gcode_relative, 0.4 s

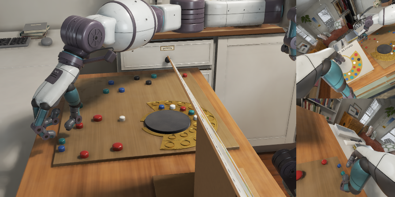R 984 233 36, 0 1 -100, 77 64 1, 16, tips 24 33 134, 26 83 135, 9 55 92. L 508 527 321, 0 0 -100, -100 0 0, 119, tips 21 14 152, 30 -130 154, 6 -130 154. Base. Camera 858 1009 479, -11 -90 -43, -99 13 -2

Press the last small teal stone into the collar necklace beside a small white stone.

T1 G91 G1 X0.3 Y0.0 Z-1.3 A0.0 B0.0 C0.0 S15.4
